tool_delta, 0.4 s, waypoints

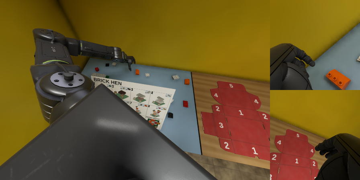R 518 224 31, 0 100 0, 65 0 76, 81, tips 13 -10 103, 18 89 104, 3 90 105, -11 90 102, -24 88 86. L -18 559 519, 25 96 -12, -41 -1 -91, 45, tips 12 0 105, 12 -78 105, 5 -37 63, -8 -34 55, -18 -33 50. Base. Head 40 61. Camera 1486, 0 88 48, 100 0 0

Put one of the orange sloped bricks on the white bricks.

R500501500 L522477534508467458501t500500500i500500500m500500499r500500500l500500500 B500500500 E500500
